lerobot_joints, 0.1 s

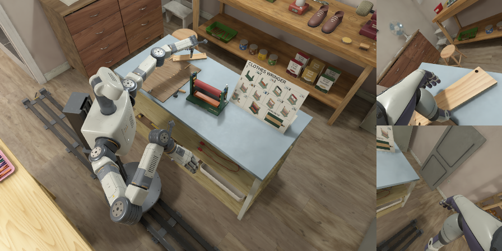R joints 111 53 -76 124 -99 102 -102, 462 -193 1151, 0 0 -100, 99 -17 0, 96, tips 15 -12 123, 21 106 124, 4 106 125, -13 107 122, -28 104 102. L joints 78 75 -92 28 61 -67 71, 338 907 904, -7 3 -100, 32 -94 -5, 74, tips 15 -3 125, 21 -91 126, 4 -92 125, -12 -92 122, -28 -93 108. Torso joints 660. Base. Camera 567 -786 2293, -8 58 -81, 99 14 0
{"right_j1.pos": 111.0, "right_j2.pos": 52.5, "right_j3.pos": -76.1, "right_j4.pos": 124.5, "right_j5.pos": -98.9, "right_j6.pos": 102.0, "right_j7.pos": -102.0, "right_grip.pos": 100, "right_thumb_x.pos": 15.0, "right_thumb_y.pos": -12.0, "right_thumb_z.pos": 123.1, "right_index_x.pos": 21.1, "right_index_y.pos": 105.6, "right_index_z.pos": 124.2, "right_middle_x.pos": 4.0, "right_middle_y.pos": 106.3, "right_middle_z.pos": 125.3, "right_ring_x.pos": -12.5, "right_ring_y.pos": 106.7, "right_ring_z.pos": 121.6, "right_little_x.pos": -28.1, "right_little_y.pos": 104.4, "right_little_z.pos": 102.2, "left_j1.pos": 78.3, "left_j2.pos": 75.2, "left_j3.pos": -91.5, "left_j4.pos": 27.8, "left_j5.pos": 61.0, "left_j6.pos": -67.3, "left_j7.pos": 70.9, "left_grip.pos": 77, "left_thumb_x.pos": 15.0, "left_thumb_y.pos": -2.9, "left_thumb_z.pos": 124.7, "left_index_x.pos": 20.9, "left_index_y.pos": -91.3, "left_index_z.pos": 125.9, "left_middle_x.pos": 3.8, "left_middle_y.pos": -91.8, "left_middle_z.pos": 125.3, "left_ring_x.pos": -12.4, "left_ring_y.pos": -92.0, "left_ring_z.pos": 121.9, "left_little_x.pos": -27.8, "left_little_y.pos": -93.3, "left_little_z.pos": 107.7, "t1.pos": 660.2, "forward.pos": 0.0, "left.pos": 0.0, "turn_left.pos": 0.0}

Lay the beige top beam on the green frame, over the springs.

{"right_j1.pos": 111.0, "right_j2.pos": 52.5, "right_j3.pos": -76.1, "right_j4.pos": 124.5, "right_j5.pos": -98.9, "right_j6.pos": 102.0, "right_j7.pos": -102.0, "right_grip.pos": 100, "right_thumb_x.pos": 14.9, "right_thumb_y.pos": -12.0, "right_thumb_z.pos": 123.1, "right_index_x.pos": 21.1, "right_index_y.pos": 105.6, "right_index_z.pos": 124.3, "right_middle_x.pos": 3.9, "right_middle_y.pos": 106.3, "right_middle_z.pos": 125.3, "right_ring_x.pos": -12.6, "right_ring_y.pos": 106.7, "right_ring_z.pos": 121.6, "right_little_x.pos": -28.1, "right_little_y.pos": 104.3, "right_little_z.pos": 102.2, "left_j1.pos": 74.5, "left_j2.pos": 73.9, "left_j3.pos": -91.4, "left_j4.pos": 26.3, "left_j5.pos": 62.7, "left_j6.pos": -64.9, "left_j7.pos": 72.1, "left_grip.pos": 77, "left_thumb_x.pos": 15.1, "left_thumb_y.pos": -3.3, "left_thumb_z.pos": 124.9, "left_index_x.pos": 20.9, "left_index_y.pos": -91.3, "left_index_z.pos": 125.8, "left_middle_x.pos": 3.8, "left_middle_y.pos": -91.6, "left_middle_z.pos": 125.3, "left_ring_x.pos": -12.5, "left_ring_y.pos": -92.7, "left_ring_z.pos": 121.9, "left_little_x.pos": -27.8, "left_little_y.pos": -93.2, "left_little_z.pos": 107.9, "t1.pos": 660.2, "forward.pos": 0.1, "left.pos": -0.1, "turn_left.pos": 0.0}
